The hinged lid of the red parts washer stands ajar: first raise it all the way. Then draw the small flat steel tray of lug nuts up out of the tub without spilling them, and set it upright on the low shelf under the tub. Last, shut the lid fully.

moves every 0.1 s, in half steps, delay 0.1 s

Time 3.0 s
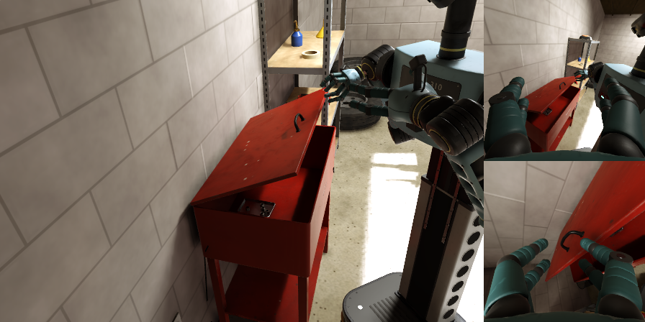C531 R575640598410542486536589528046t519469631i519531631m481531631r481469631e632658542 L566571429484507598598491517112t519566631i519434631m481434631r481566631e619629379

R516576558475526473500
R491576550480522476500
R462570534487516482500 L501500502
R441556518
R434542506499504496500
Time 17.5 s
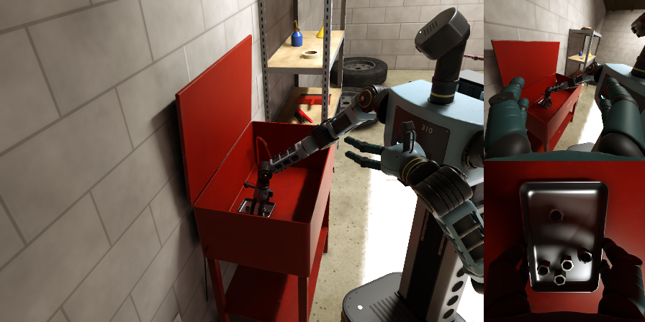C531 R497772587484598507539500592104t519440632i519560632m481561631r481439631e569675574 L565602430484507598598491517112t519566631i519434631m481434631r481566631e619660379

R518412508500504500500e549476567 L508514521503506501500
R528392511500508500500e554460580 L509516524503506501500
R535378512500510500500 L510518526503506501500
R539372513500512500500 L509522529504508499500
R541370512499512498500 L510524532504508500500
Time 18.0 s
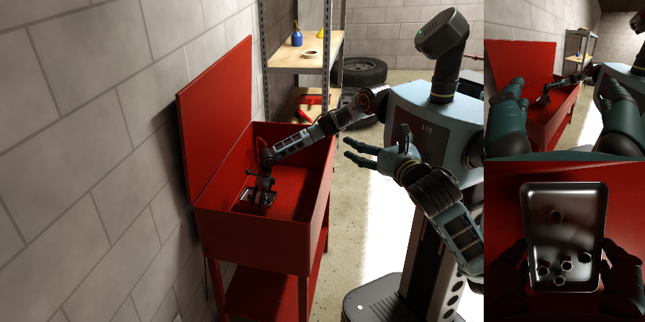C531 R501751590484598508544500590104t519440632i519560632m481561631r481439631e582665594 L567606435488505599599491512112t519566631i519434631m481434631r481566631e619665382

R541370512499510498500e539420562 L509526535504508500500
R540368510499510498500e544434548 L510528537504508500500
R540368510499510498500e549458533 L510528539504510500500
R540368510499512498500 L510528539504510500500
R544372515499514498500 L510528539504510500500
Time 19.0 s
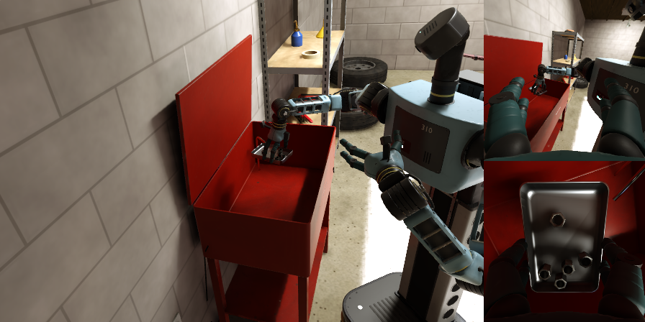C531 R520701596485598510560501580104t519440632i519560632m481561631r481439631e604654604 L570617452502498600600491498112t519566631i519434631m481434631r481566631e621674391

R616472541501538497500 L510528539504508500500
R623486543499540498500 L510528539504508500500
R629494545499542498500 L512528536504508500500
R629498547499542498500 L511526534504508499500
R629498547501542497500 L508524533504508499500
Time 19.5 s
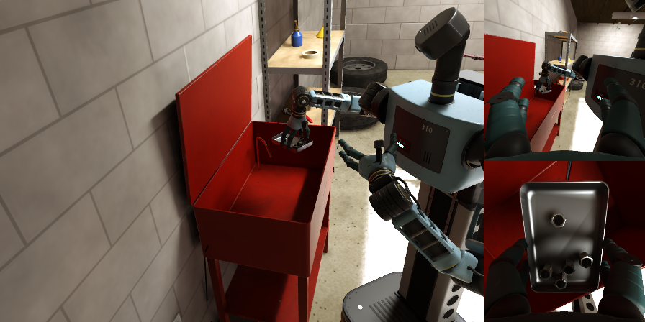C531 R547695606489598514582501558104t519440632i519560632m481561631r481439631e630660596 L572624462509494599599491490112t519566631i519434631m481434631r481566631e622680397

R629498545501542497500 L508522531503508501500
R630498545501544497500 L508520527503508501500
R630500545501544497500e581502426 L509518524503506501500
R631498546500542500500e563520418 L508516521502504499500
R631498546500542500500e552520418 L505516519502504499500
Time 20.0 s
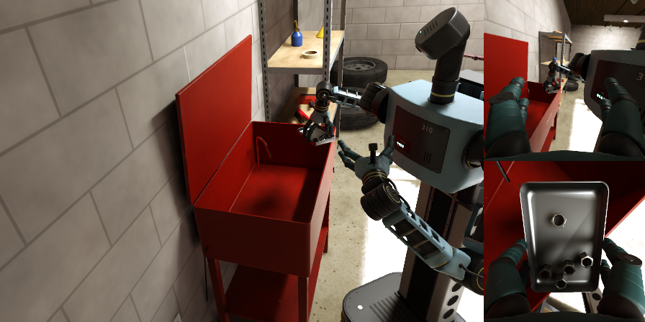C531 R572695615494598516595501532104t519440632i519560632m481561631r481439631e646660584 L573628468515491599598491485112t519566631i519434631m481434631r481566631e622682401

R630500545499542498500e547512426 L505514518502504499500
R628500543501542497500e542496437 L504512516503504501500
R621502542501540497500e537492445 L505510513503504501500
R612506536501538497500 L504508509
R596516528499534498500
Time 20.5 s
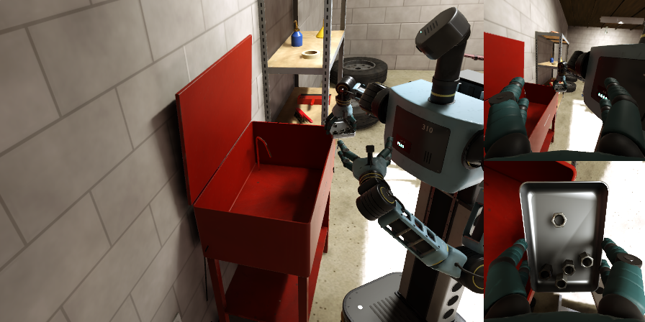C531 R599695625499598517600501502104t519440632i519560632m481561631r481439631e656662569 L574631472518490598598492481112t519566631i519434631m481434631r481566631e623683403

R581530521499530498500 L503502501
R559548510500524500500
R540564500502518499500
R521586488502514499500
R506602481502512499500e485538461
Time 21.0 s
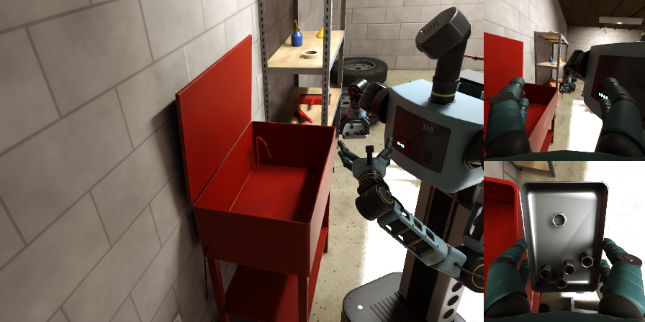C531 R616705629503599517598500480104t519440632i519560632m481561631r481439631e659663559 L574632473518490598598492481112t519566631i519434631m481434631r481566631e623684404

R496618474500510500500e478544459
R491624471500508500500e474544461
R490626469500508500500e480532469
R490626468500508500500e480528476
R490622469500508500500i500444497
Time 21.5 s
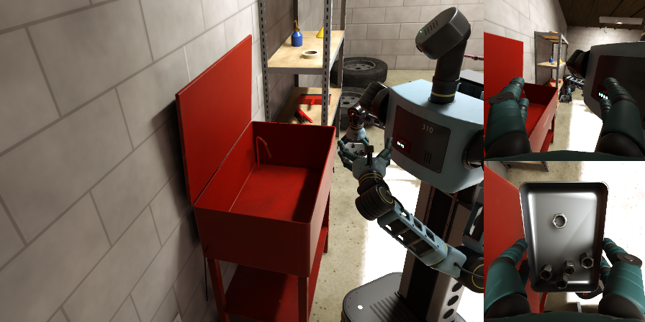C531 R615728625504599516596500473104t519440632i519560632m481561631r481439631e655671552 L574632473518490598598492481112t519566631i519434631m481434631r481566631e623684404

R489616472502508499500
R491602476502506499500e479522491
R491586478500506500500e488512502
R494568483e496502512
R497550486500504500500e498502511
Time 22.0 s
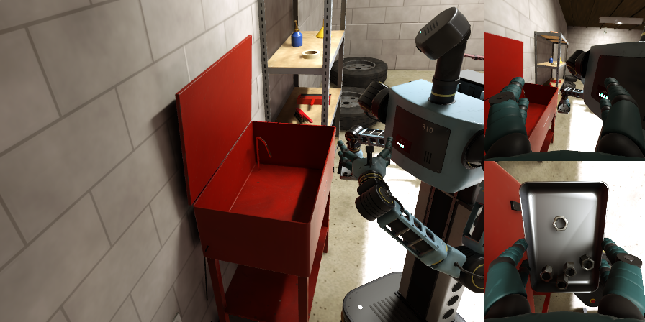C531 R613753619506599516595500468104t519440632i519560632m481561631r481439631e651676550 L574632473518490598598492481112t519566631i519434631m481434631r481566631e623684404

R499530492e498500505
hold
hold
hold
hold
hold
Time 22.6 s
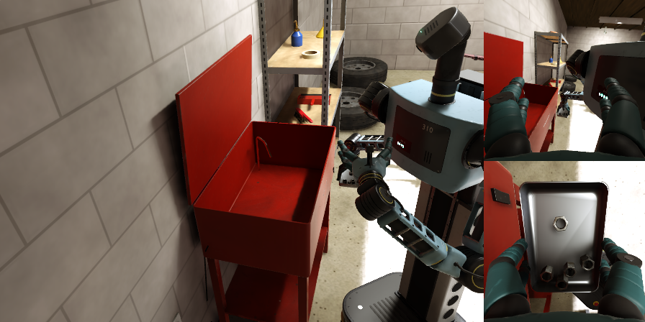C531 R613760618506599516594500466104t519440632i519560632m481561631r481439631e650676552 L574632473518489598598492481112t519566631i519434631m481434631r481566631e623684404

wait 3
R499500498
R499504498e502506499 L504506499e500506500
R500512500e502514499 L504514499e500514500
R500520500e502522499 L501522497e500524500
R500528500e501530497 L501530497e497530499
R500536500e501538497 L501538497e497538499
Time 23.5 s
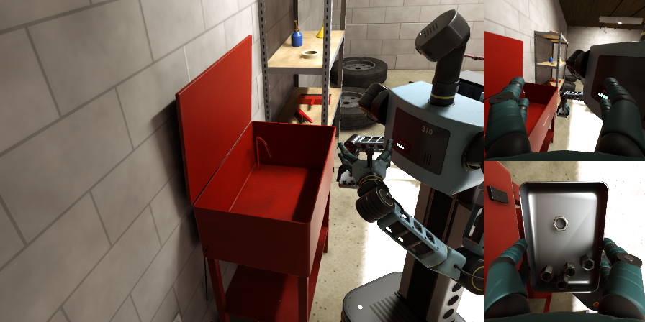C531 R612763618506599516594500466104t519440632i519560632m481561631r481439631e650678552 L574634473518490598598492481112t519566631i519434631m481434631r481566631e623686404

R502544499e501546497 L502546499e500546500
R502550499e501550497 L502552499e501550502
R502558499e498552501 L502560499e505554502
R500560500e498552501 L502562499e504554500
R500554500e500552500 L501556497e502552499
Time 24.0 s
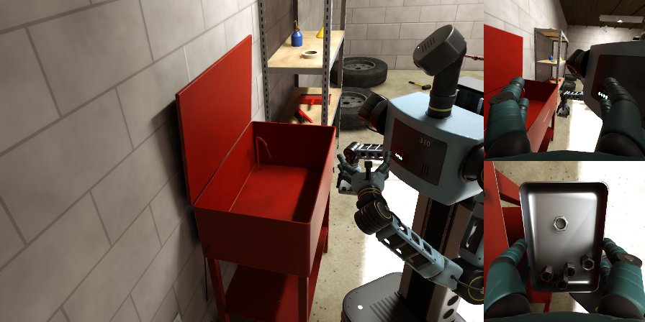C531 R612775618506599516594500466104t519440632i519560632m481561631r481439631e649691552 L574646473518489598598492481112t519566631i519434631m481434631r481566631e624698404

R500550500e501552497 L501554497e500552500
R502548499e501550497 L501550497e498552501
R501550497e501550497 L502552499e498552501
R502550499e502550499 L502550499e498550501
R500546500e502550499 L502550499e497550499
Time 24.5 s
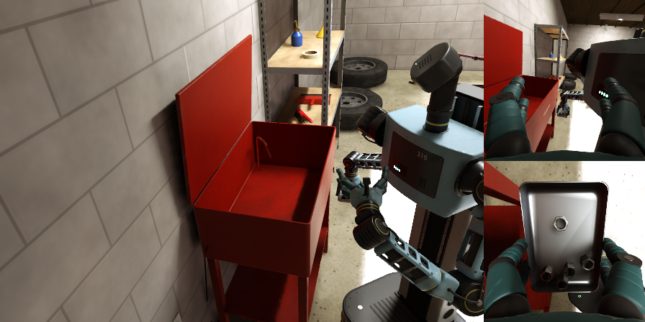C531 R612785618506599516594500466104t519440632i519560632m481561631r481439631e649700552 L574657473518489598598492481112t519566631i519434631m481434631r481566631e624708404

R500548500e502550499 L502550499e497550499
R500550500e501552497 L500552500e500552500
R502550499e501552497 L500552500e498552501
R500550500e501552497 L502554499e500552500
R499550498e502550499 L501550497e500552500
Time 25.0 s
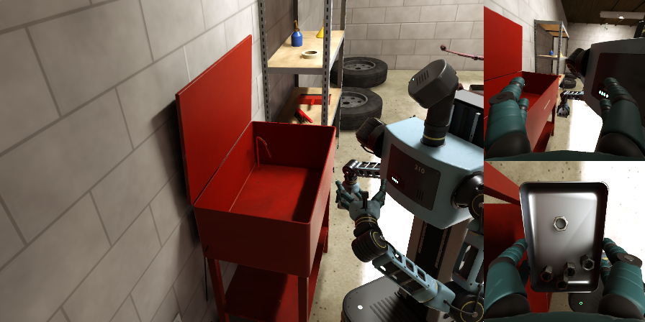C531 R612798618506599516594500466104t519440632i519560632m481561631r481439631e649714552 L574670473518489598598492481112t519566631i519434631m481434631r481566631e624721404

R499548498e502550499 L501550497e500550500
R502546499e502548499 L501548497e498550501
R502550499e502550499 L502552499e500550500
R502550499e502550499 L502550499e500550500
R500548500e502550499 L502550499e500550500
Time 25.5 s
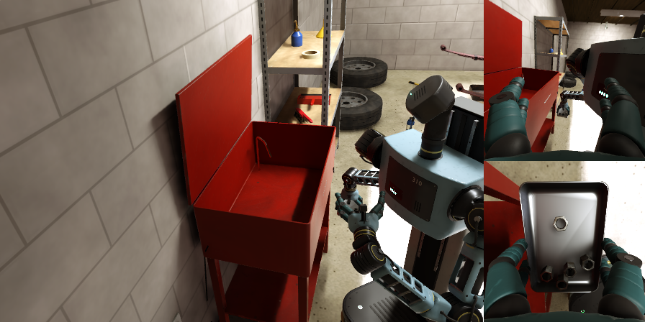C531 R612808617506599516594500466104t519440632i519560632m481561631r481439631e650723552 L574680473518489598598492481112t519566631i519434631m481434631r481566631e624730404

R500546500e501550497 L502548499e497550499
R500548500e501552497 L502550499e500552500
R500548500e501552497 L502550499e497552499
R500550500e502552499 L499552498e498552501
R500550500e502552499 L499552498e500552500
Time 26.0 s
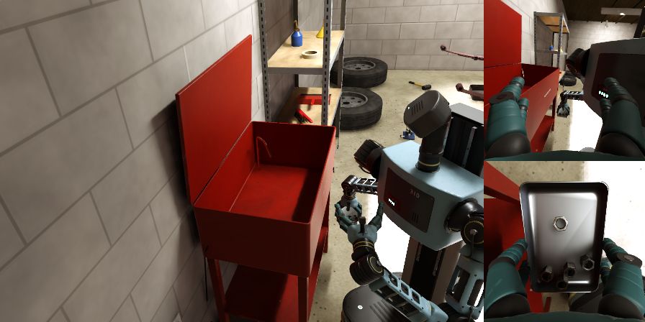C531 R612819617506599516594500466104t519440632i519560632m481561631r481439631e649734552 L574691473518489598598492481112t519566631i519434631m481434631r481566631e624742404

R502552499e502550499 L502554499e500552500
R500550500e502550499 L502552499e500552500
R500550500e502550499 L502552499e500552500
R500550500e501552497 L502552499e500552500
R502552499e501552497 L502554499e500552500
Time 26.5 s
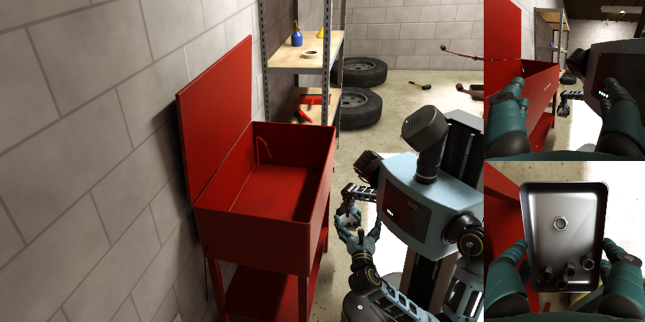C531 R612831618506599516594500466104t519440632i519560632m481561631r481439631e650746552 L574703473518489598598492481112t519566631i519434631m481434631r481566631e624753404

R502550499e501552497 L502552499e500552500
R500548500e501550497 L499550498e498550501
R500546500e502550499 L499548498e498550501
R499548498e502550499 L499550498e498550501
R499548498e502550499 L502550499e500552500
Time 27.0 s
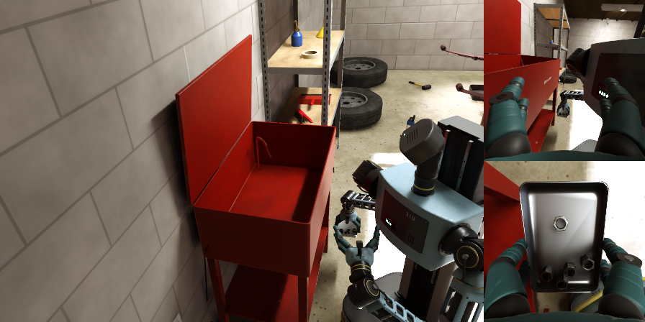C531 R612842618506599516594500466104t519440632i519560632m481561631r481439631e649757552 L574714473518489598598492481112t519566631i519434631m481434631r481566631e624765404

R500546500e504550499 L502548499e497550499
R500540500e506548498 L502542499e493548498
R500532500e505542496 L502534499e493542498
R502522499e503530497 L502524499e496530500
R500514500e501518497 L502516499e498518501
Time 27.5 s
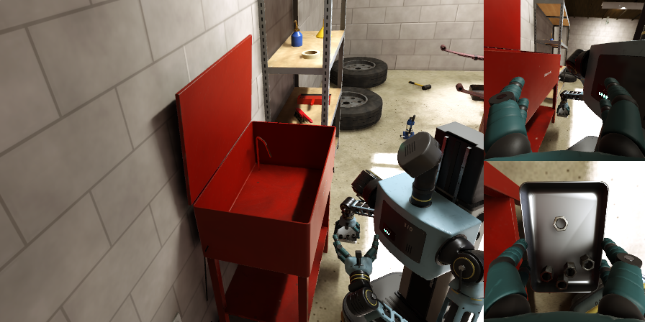C531 R612852617506599516594500466104t519440632i519560632m481561631r481439631e650768552 L574724473518490598598492481112t519566631i519434631m481434631r481566631e623775404

Re500508500
hold
hold
R497500499
R483500496
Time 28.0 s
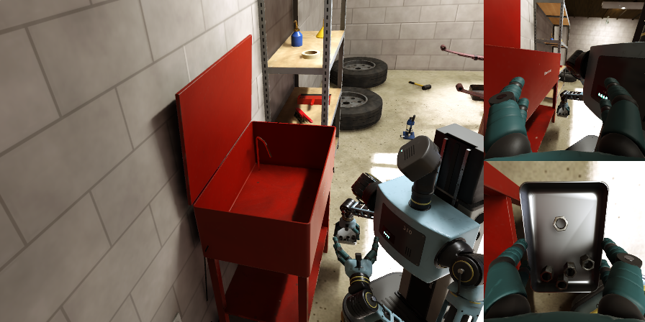C531 R612854617506599516594500466104t519440632i519560632m481561631r481439631e650770551 L574726473518489598598492481112t519566631i519434631m481434631r481566631e623778404

R467502491e494502513
R441504486e490504523
R425506482
R407508480501500502500e469518531
R399508476e462518540
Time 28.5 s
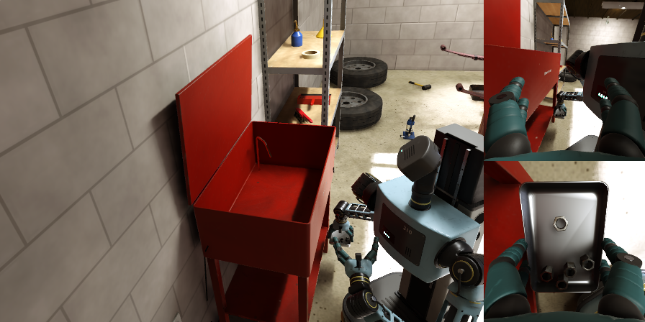C531 R602855615506598516594500466104t519440632i519560632m481561631r481439631e648771555 L574726473518490598598492481112t519566631i519434631m481434631r481566631e623778404

R393508477e460510558
R391508477e455502573
R390508480t500537502i500445497m500441496e447496585
R390508482e438494586
R395508482e431494578
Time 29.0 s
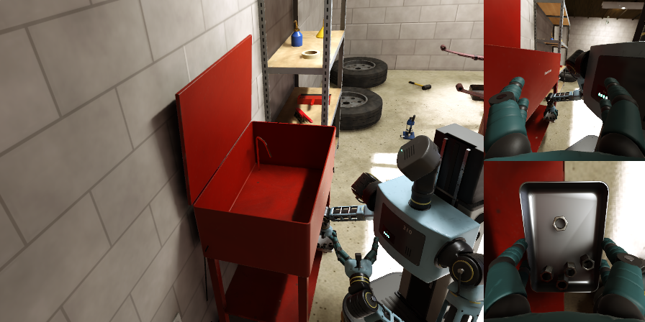C531 R578858610506598517594500466104t519440632i519560631m481561631r481439631e638774567 L574726473518490598598492481112t519566631i519434631m481434631r481566631e623778404

R401508482e425494567
R413508484e428496553
R427508487e435496542
R447516490e446496531
R464522495e454494524
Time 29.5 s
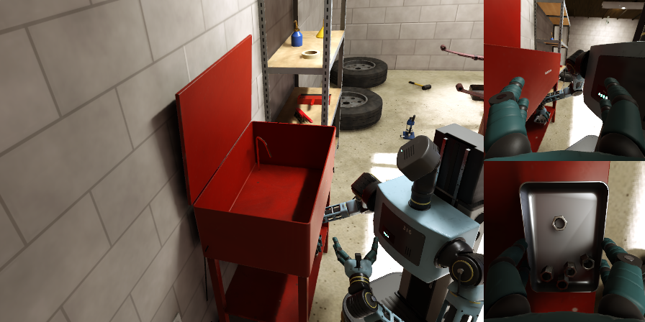C531 R557861607506598517594500466104t519440632i519560631m481561631r481439631e620773583 L574726473518490598598491481112t519566631i519434631m481434631r481566631e623778404

R481526496e466494517
R490524497e476496511
R497514499e488498507
hold
hold
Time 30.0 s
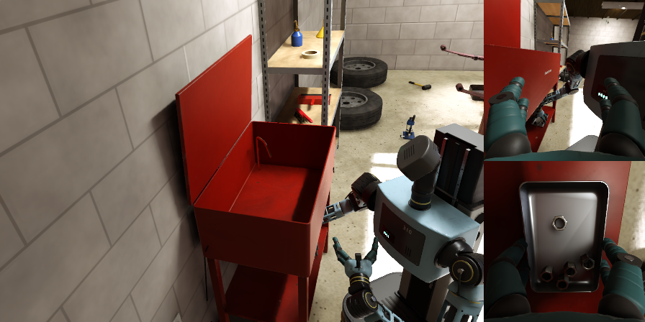C531 R554865606506598517594500466104t519440632i519560631m481561631r481439631e615772585 L574726473518489598598492481112t519566631i519434631m481434631r481566631e623778404

hold
Rt500519503i500472503m500470503r500529503
Rt499500500i500499500m500499500r500501500
Rt500498500i500502500m500502500r500498500
R502496499t500496500i500504500m500504500r500496500
R502476499m500502501r500498501
R506454500i500501501
R532446501
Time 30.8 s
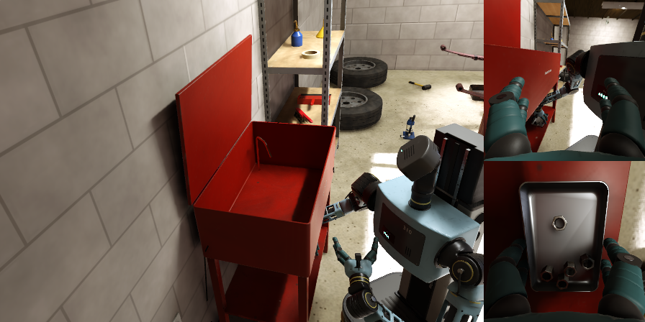C531 R554865606506599516594500466112t518436631i519565631m481565631r481435631e616771586 L574726473518489598598492481112t519566631i519434631m481434631r481566631e623778404

R567452502t500499500i500501500
R601466502r500499500
R624476504m500501500
R633480507e604448482
R635476513e603444473
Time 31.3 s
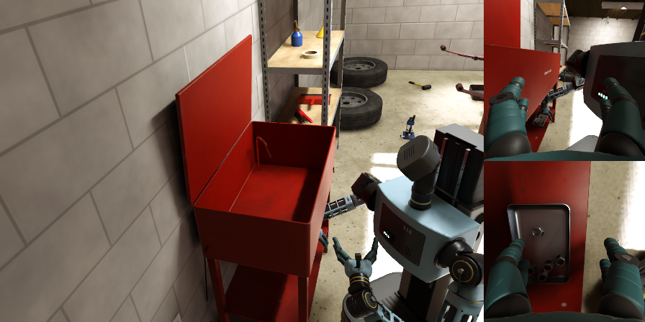C531 R569856607505599516594501467112t518434631i519566631m481566631r481434631e632763587 L574726473518489598598492481112t519566631i519434631m481434631r481566631e623778404

R628462522e600452453
R617448532e594460437
R605432546e581470426
R596420555e565476428
R587412561e550484434
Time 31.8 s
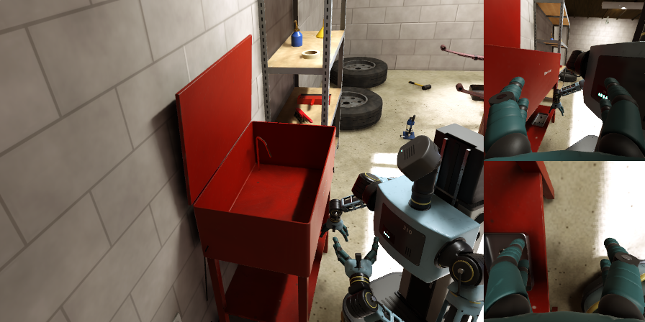C531 R596847612505599516594501467112t518434631i519566631m481567631r481434631e653753577 L574726473518489598598492481112t519566631i519434631m481434631r481566631e623778404

R582410563e537490441
R578410564e526494451
R575412563e518496463
R569420557e510504470
R562430549e502512478
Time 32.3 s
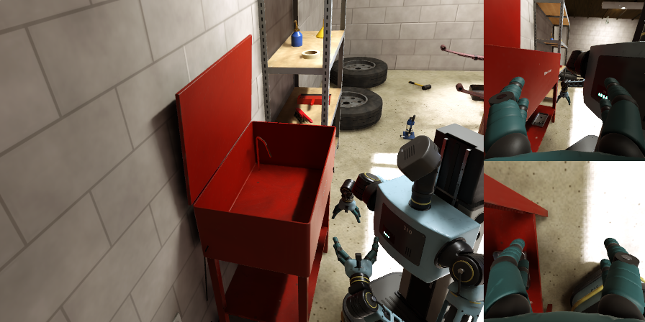C531 R614827626505599516594501467112t518434631i519566631m481567631r481434631e662750565 L574726473518489598598492481112t519566631i519434631m481434631r481566631e623778404

R548446537e495518482
R536458527e493518488
R522476517e493514494
hold
hold
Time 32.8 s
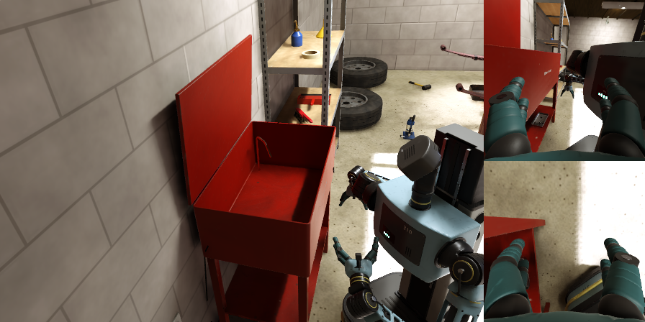C531 R624815634505599516594501466112t518434631i519566631m481567631r481434631e661753561 L574726473518489598598492481112t519566631i519434631m481434631r481566631e623778404

hold
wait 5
R499498498 L500498500
R499494498 L500492500
R500484500e500486500 L499484498e498484501
R500474500e500474500 L501476497e500474500
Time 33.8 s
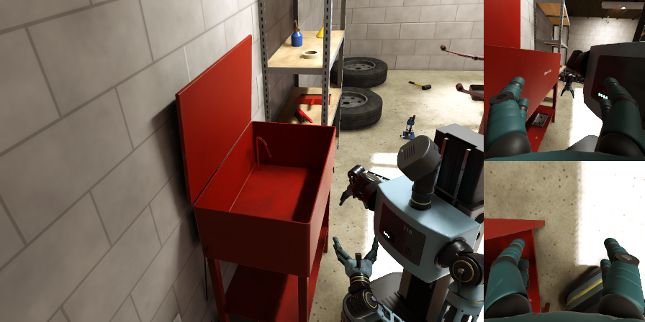C531 R624815634505599516594500466112t518434631i519566631m481567631r481434631e661753561 L574726473518490598598492481112t519566631i519434631m481434631r481566631e623778404

R500466500e498464501 L501466497e502464499
R500460500e500458500 L502460499e502458499
R500450500e500452500 L500450500e498452501
R502442499e503446501 L500442500e496446500
R502436499e503444501 L500438500e493444498
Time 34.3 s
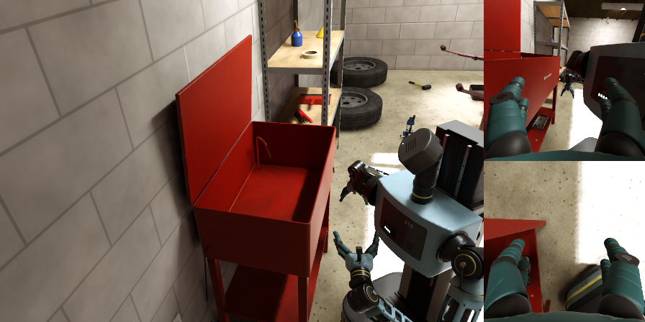C531 R624807634505599516594500466112t518434631i519566631m481567631r481434631e661745561 L574718473518490598598492481112t519566631i519434631m481434631r481566631e623770404

R502442499e501446502 L502442499e496446500
R500444500e501448502 L502444499e498448501
R500448500e500450500 L499448498e500450500
R500450500e500450500 L499452498e500450500
R499452498e500450500 L499452498e500450500
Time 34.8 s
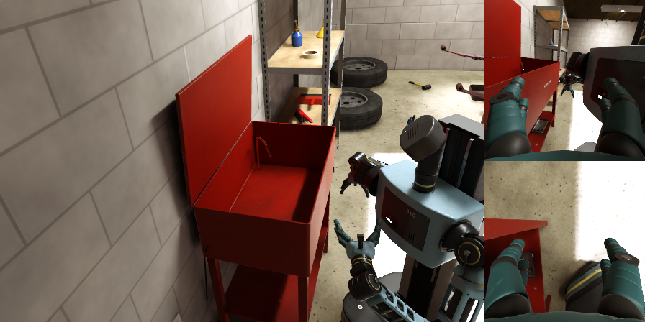C531 R624794634505599516594500466112t518434631i519566631m481567631r481434631e662733561 L574705473518490598598492481112t519566631i519434631m481434631r481566631e622758404

R499450498e500450500 L502450499e500450500
R500450500e500450500 L502450499e500450500
R502450499e500450500 L502450499e500450500
R502452499e500452500 L500452500e501450502
R502448499e500450500 L500450500e500450500
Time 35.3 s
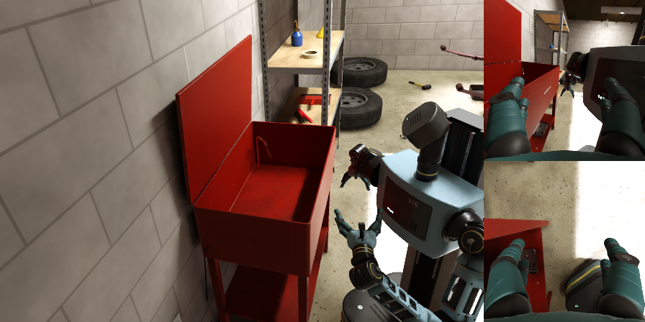C531 R624784634505599516594500466112t518434631i519566631m481567631r481434631e662722561 L574694473518490598598492481112t519566631i519434631m481434631r481566631e622747403

R500448500e500450500 L500450500e500450500
R500450500e500450500 L501450497e500450500
R500452500e500450500 L501450497e500450500
R500452500e500452500 L501452497e501450502
R500448500e500450500 L500448500e498450501
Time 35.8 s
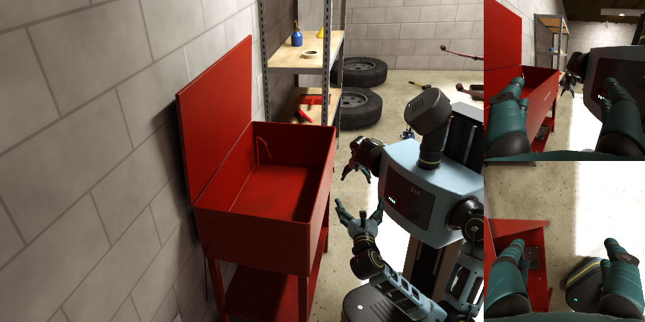C531 R624773634505599516594500466112t518434631i519566631m481567631r481434631e662711561 L574683473518490598598492481112t519566631i519434631m481434631r481566631e622736403

R499448498e500450500 L500450500e500450500
R501448497e500450500 L500450500e500450500
R502448499e500450500 L502450499e500450500
R502450499e500450500 L501450497e500450500
R500452500e498450501 L501452497e502450499
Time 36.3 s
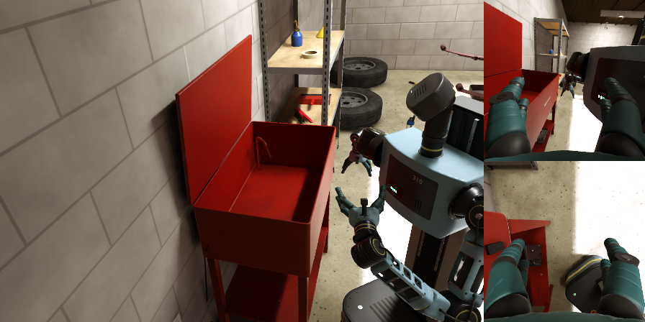C531 R624761634505599516594500466112t518434631i519566631m481567631r481434631e662700561 L574672473518490598598492481112t519566631i519434631m481434631r481566631e622725404

R500448500e500448500 L501448497e500448500
R500446500e500448500 L500448500e500448500
R502448499e500448500 L500448500e498448501
R501448497e500450500 L500448500e500448500
R499448498e500448500 L502448499e500448500
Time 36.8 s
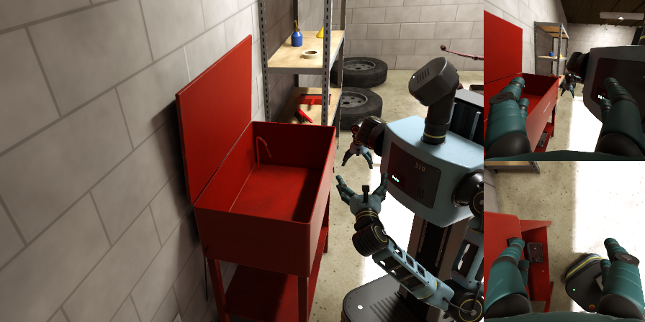C531 R624750634505599516594500466112t518434631i519566631m481567631r481434631e662689561 L574661473518490598598492481112t519566631i519434631m481434631r481566631e622714404

R500448500e500448500 L502450499e500448500
R500450500e500450500 L501450497e500450500
R502452499e500452500 L501452497e500452500
R500450500e500452500 L501452497e500452500
R500452500e500452500 L502454499e501452502
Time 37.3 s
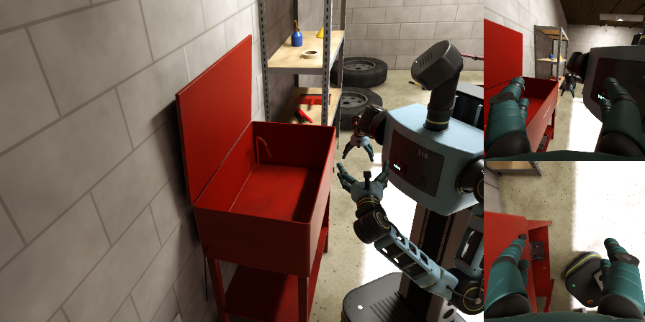C531 R624739634505599516594500466112t518434631i519566631m481567631r481434631e662678561 L574650473518490598598492481112t519566631i519434631m481434631r481566631e622703403

R500458500e497454499 L500460500e505452502
R501468497e497460499 L500468500e507458502
R501478497e497472499 L500476500e504470500
R499486498
L501494497
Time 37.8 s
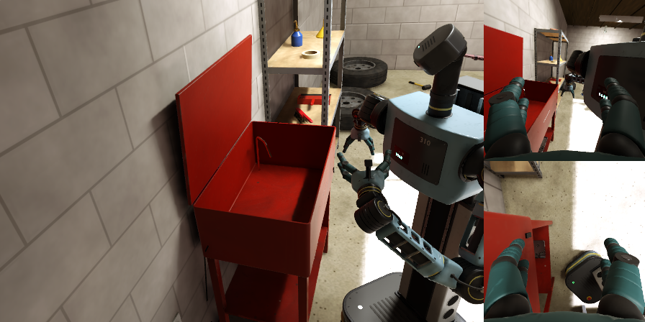C531 R624731634505599516594500466112t518434631i519566631m481567631r481434631e661669561 L574642473518489598598492481112t519566631i519434631m481434631r481566631e623693404

R500496500
hold
hold
Rt500501500i500502499m500501499
Rt500509501i500513494m500512494r500500499
Rt500521504i500517491m500517491r500512504
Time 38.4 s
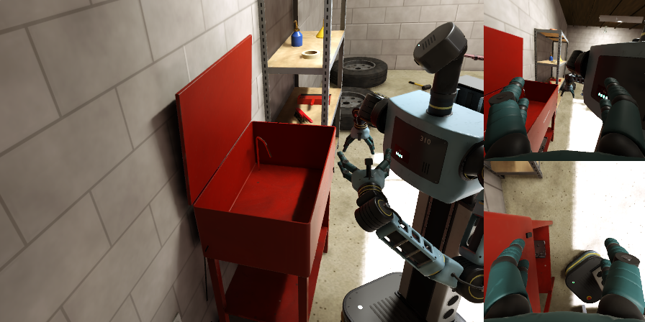C531 R624730634505599516594500466112t518435631i519567631m481567631r481434631e661668561 L574641473518490598598492481112t519566631i519434631m481434631r481566631e623693404

Rt500534504i500517490m500517490r500519505
Rt500534501i500516489m500516489r500519505
Rt500533496i500511491m500511491r500519503
Rt500527494i500507494r500519501
Rr500519501
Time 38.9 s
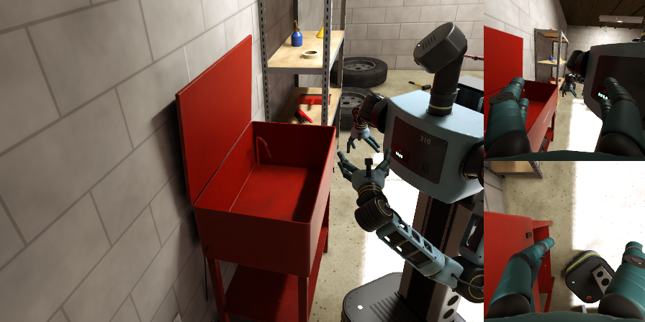C531 R624730634505599516594500466091t518482633i519590617m481590617r481456637e661668561 L574641473518490598598492481112t519566631i519434631m481434631r481566631e623693404

Rt500508498r500519499
Rr500519498
Rr500518497
Rr500514496
Rr500510496
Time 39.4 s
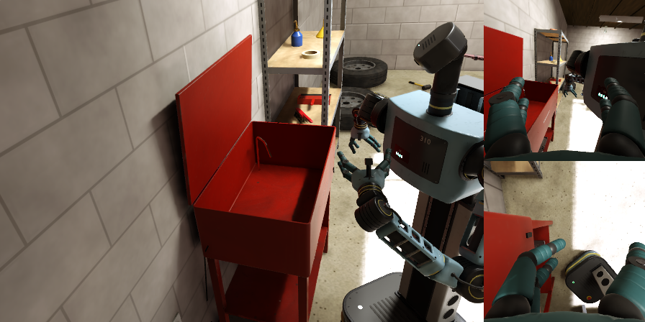C531 R624730634505599516594500466081t518494630i519592615m481592615r481484635e661668561 L574641473518489598598492481112t519566631i519434631m481434631r481566631e623693404

Rr500507496
R499496498r500506496
R496476500501500504500r500505497e498506494
R492450501503500507500e494514489
R489418504503498514500e488526485
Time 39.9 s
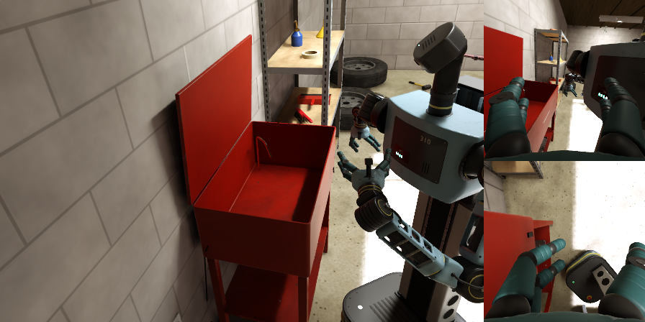C531 R623728634504598517594502466081t518494630i519592615m481592615r481494630e661668561 L574641473518490598598492481112t519566631i519434631m481434631r481566631e623693404

R485394506505498518500e479536491
R482378505503498520500e471540502
R479370506503498520500e477522519
R471370507504498522500e487500533
R459372509505498524500e494486545
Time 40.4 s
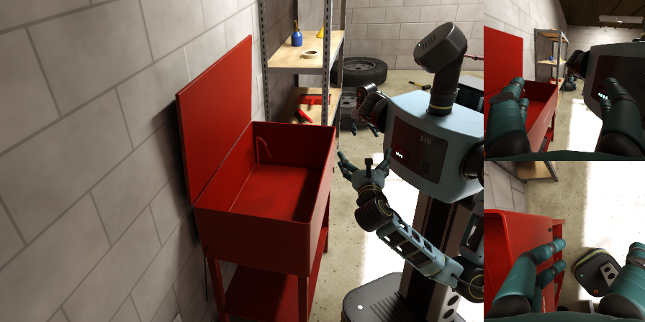C531 R619704636491598520593515468081t518494630i519592615m481592615r481495629e657675560 L574641473518489598598492481112t519566631i519434631m481434631r481566631e623693404

R446378510506498526500e498472552
R433384510506498526500
R421392511506496526500
R410400511506496526500
R402406512506496528500
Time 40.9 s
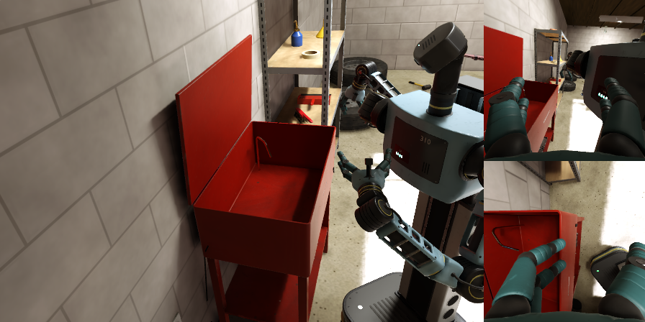C531 R605678638473593524589534470081t518494630i519592615m481592615r481495629e656670571 L574641473518489598598492481112t519566631i519434631m481434631r481566631e623693404

R397412511506498528500
R397414511506498528500
R395416510506498528500e440490568
R397416509506498528500e431492567
R397416511506498528500
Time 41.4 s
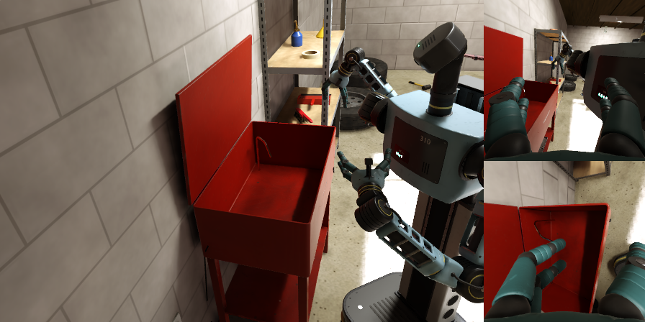C531 R582659641455585527581552474081t518494630i519592615m481592615r481495629e647665586 L574641473518489598598492481112t519566631i519434631m481434631r481566631e623693404

R397416511506498528500
R397414511508498527500
R397416509508498527500
R397416509508496527500e421476545
R397416511506498528500e409482541
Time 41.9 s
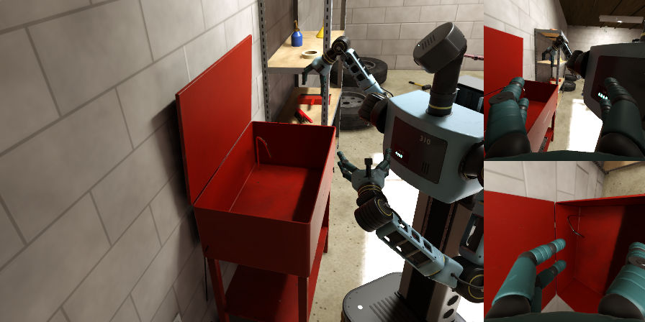C531 R559641644439573530570568478081t518494630i519592615m481592615r481495629e633660599 L574641473518489598598492481112t519566631i519434631m481434631r481566631e623693404

R397416511506498528500e398484537
R397416511506498528500e400482530
R399416511508498527500e409474524
R399416511508498527500e410470517
R399416511508500527500e417466512
